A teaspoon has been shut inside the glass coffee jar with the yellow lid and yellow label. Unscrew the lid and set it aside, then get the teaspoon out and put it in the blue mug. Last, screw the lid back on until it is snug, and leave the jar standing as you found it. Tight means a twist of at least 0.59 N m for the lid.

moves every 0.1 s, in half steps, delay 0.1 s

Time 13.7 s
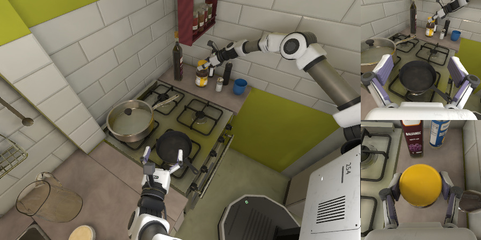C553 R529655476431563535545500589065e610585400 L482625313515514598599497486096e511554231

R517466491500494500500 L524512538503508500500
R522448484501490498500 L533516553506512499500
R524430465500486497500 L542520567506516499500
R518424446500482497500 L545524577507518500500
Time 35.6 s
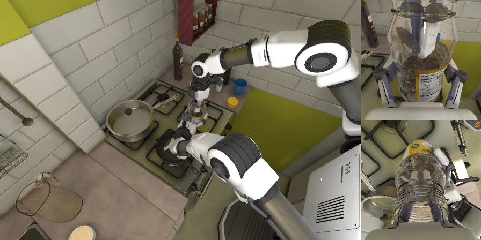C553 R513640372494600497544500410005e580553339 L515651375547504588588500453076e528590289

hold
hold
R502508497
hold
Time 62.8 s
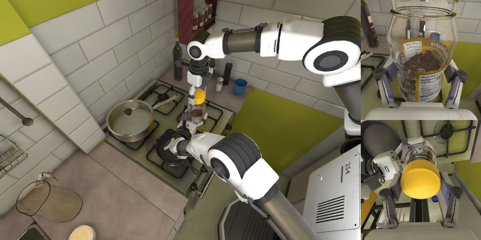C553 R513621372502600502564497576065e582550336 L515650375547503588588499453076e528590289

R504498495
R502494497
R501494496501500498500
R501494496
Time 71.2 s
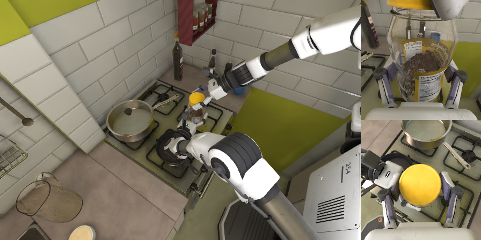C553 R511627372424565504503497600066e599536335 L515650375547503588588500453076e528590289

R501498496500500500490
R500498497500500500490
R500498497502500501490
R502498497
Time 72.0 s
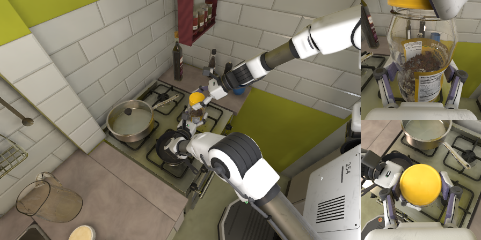C553 R511626372424565504503497600065e599536335 L515650375547503588588500453076e528590289

L502496497500500500520
hold
hold
hold
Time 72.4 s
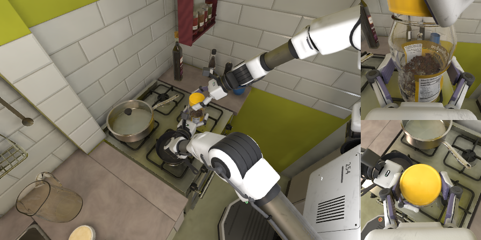C553 R511627372424565504503497600065e599536335 L515649375547503588588500453096e528590289

L502498494
R502494497 L497496488
L489494474
L478492453
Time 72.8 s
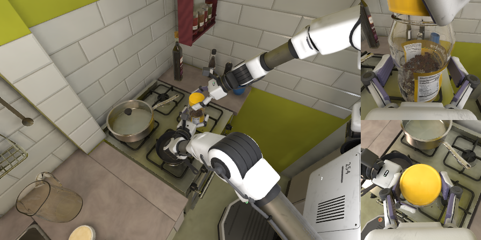C553 R511627372424565504503497600065e599536335 L514649374547503588588500453096e528589289

L468486433
L459476416502500501500
R502494497 L457470412
R505496504 L461462420
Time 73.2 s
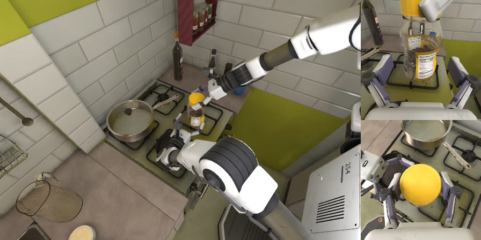C553 R511627372424565504503497600065e599536336 L507646360546503589589500454096e522584282

R508496516500502500500 L467458432
R514498538500506500500 L478464450
R518500556500508500500 L487476468
R522502577500510500500 L495488486
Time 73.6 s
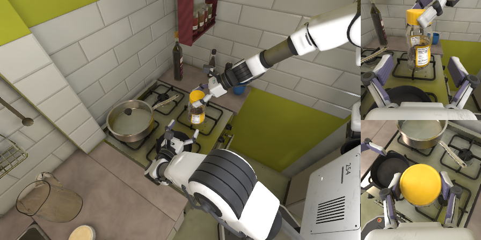C553 R512627377425565506505497600065e600537340 L500639347546503588589500453096e516576272

R527502593500512500500
R531504604500514500500
R532504607500514500500
R530502609502516501500
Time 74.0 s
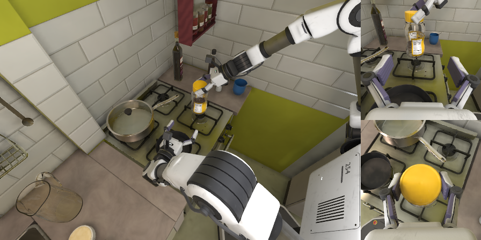C553 R517629398425566511513498599065e608539358 L500638347547503588588500453096e515575270

R529502610502516501500
R529500607500516503500
R529502607499516502500
R529502607500516500500
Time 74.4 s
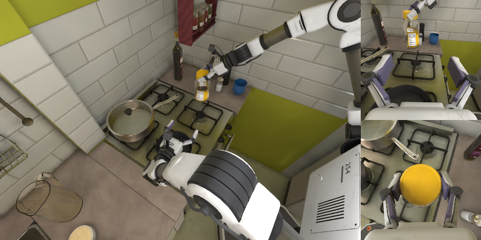C553 R523631421426565518523499597065e616546375 L500638347547503588588500453096e515575270

R530504609502516501500
R527506606502516501500
R527512606500516503500
R525524602500514503500
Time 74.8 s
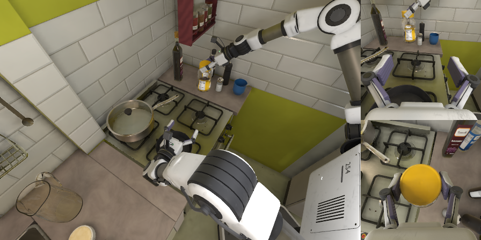C553 R529634444428565525533500594065e621555387 L500638347547503588588500453096e515575270

R523532598502514501500
R518534589502514501500
R512534577502514501500
R499532557502510504500
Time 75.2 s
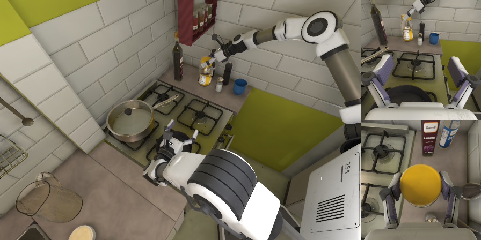C553 R533642465430564532542501591065e620567396 L500638347547503588588500453096e515575270

R485530539
R473528525502502501500
R466528515
R470524507
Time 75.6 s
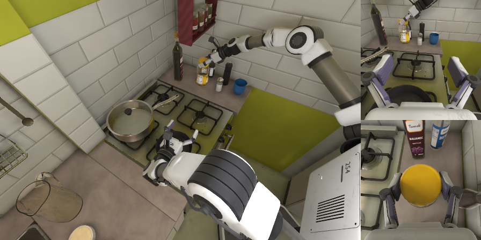C553 R529650475431563534545501589065e613579399 L500638347547503588588500453096e515575270

R479518501
R490510497
R499504494
R502502494
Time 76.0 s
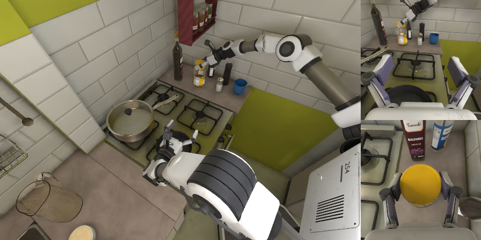C553 R525654476431563535545501589065e607586399 L500638347547503588588500453096e515575270

R502502494
hold
hold
hold
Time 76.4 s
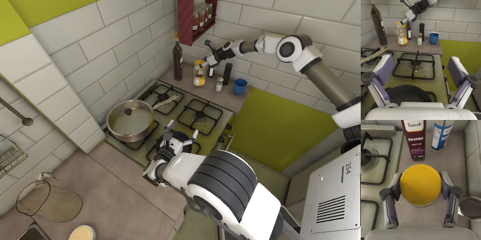C553 R525654476431563535545500589065e607587399 L500638346547503588588500453096e515575270

hold
R501502496500500500520
hold
hold
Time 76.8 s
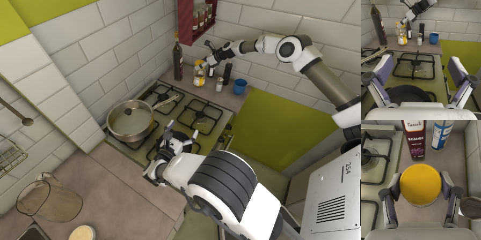C553 R525655476431563535545500589074e607587399 L500638346547503588588500453096e515575270

hold
R502496494
hold
R504496495
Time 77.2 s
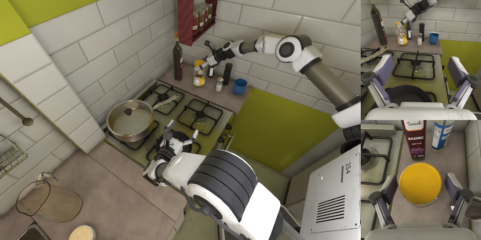C553 R525655476431563535545500589085e606587399 L500638346547503588588500453096e515575270

R510492493
R517484488
R529472482
R538460476
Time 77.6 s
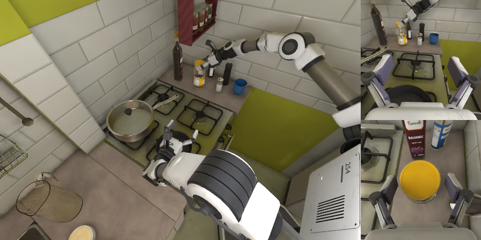C553 R527653475431563535545500589085e608584399 L500638347547503588588500453096e515575270

R545452474
R548446474
R548442474
R544444476
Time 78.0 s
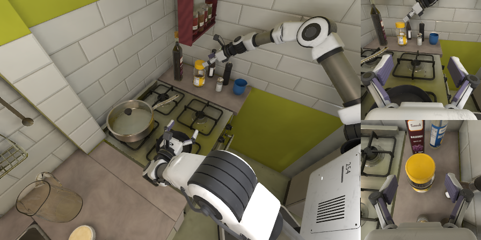C553 R537643470430563535545500589085e619573399 L500638346547503588588500453096e515575270

R533456480
R521470486
R510486493
R504494495
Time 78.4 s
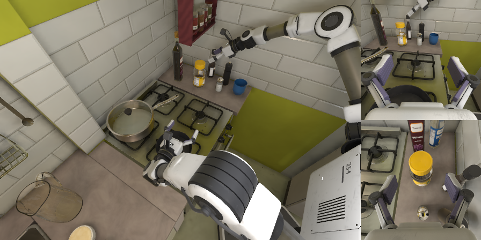C553 R543635467430563535545500589085e630565397 L500638346547503588588500453096e515575270

hold
hold
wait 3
R500496497
hold
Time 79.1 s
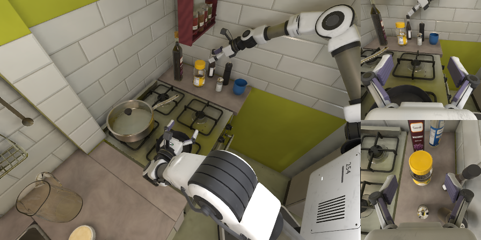C553 R543635467431563535545500589085e630565397 L500638347547503588588500453096e515575270

hold
R501496496
hold
hold
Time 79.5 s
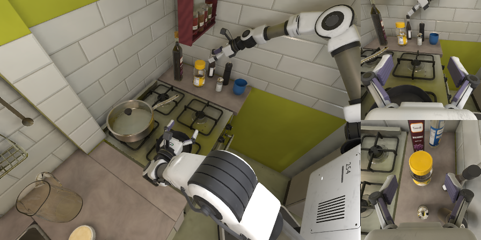C553 R542635467431563535545500589085e630565397 L500638346547503588588500453096e515575270

hold
hold
hold
hold
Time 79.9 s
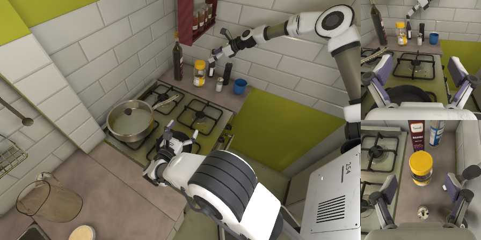C553 R542635467431563535545500589085e630565397 L500638346547503588588500453096e515575270

done
